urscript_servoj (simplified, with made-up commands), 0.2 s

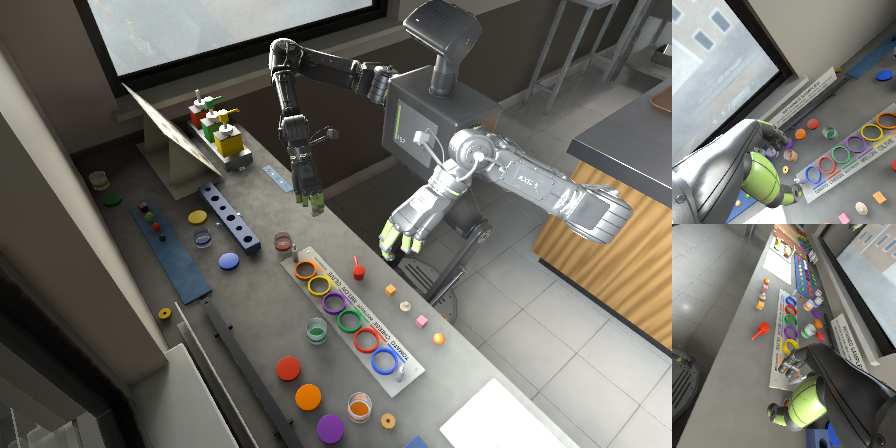R joints 108 41 -111 115 104 -42 -6, 408 -50 139, -2 -3 -100, 27 96 -3, 47, tips 15 16 124, 23 77 125, 6 77 125, -10 40 66, -21 39 60. L joints 144 73 -109 113 93 -85 39, 422 333 346, 1 1 -100, -100 0 -1, 59, tips 15 -10 124, 24 -84 126, 7 -84 125, -10 -40 66, -21 -39 59. Torso joints 451. Base. Camera 825 694 962, -38 -57 -73, -84 55 1
right: servoj([1.8929, 0.7147, -1.9334, 2.0044, 1.8066, -0.7255, -0.1083])
right: rq_move(131)
right: set_thumb([0.015, 0.016, 0.124])
right: set_index([0.023, 0.077, 0.125])
right: set_middle([0.006, 0.077, 0.125])
right: set_ring([-0.010, 0.040, 0.066])
right: set_little([-0.021, 0.039, 0.060])
left: servoj([2.5092, 1.2699, -1.8968, 1.9773, 1.6239, -1.4910, 0.6860])
left: rq_move(98)
left: set_thumb([0.015, -0.010, 0.124])
left: set_index([0.024, -0.084, 0.126])
left: set_middle([0.007, -0.084, 0.125])
left: set_ring([-0.010, -0.040, 0.066])
left: set_little([-0.021, -0.039, 0.059])
set_torso([0.451])
set_base([0.000, 0.000, 0.0000])

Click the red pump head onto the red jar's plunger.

right: servoj([1.7876, 0.5544, -1.8577, 1.8817, 1.9117, -0.7600, -0.3453])
left: servoj([2.5087, 1.2719, -1.8972, 1.9793, 1.6235, -1.4901, 0.6865])
left: rq_move(99)
left: set_index([0.024, -0.085, 0.126])
left: set_little([-0.022, -0.039, 0.059])
set_base([0.000, 0.000, -0.0001])
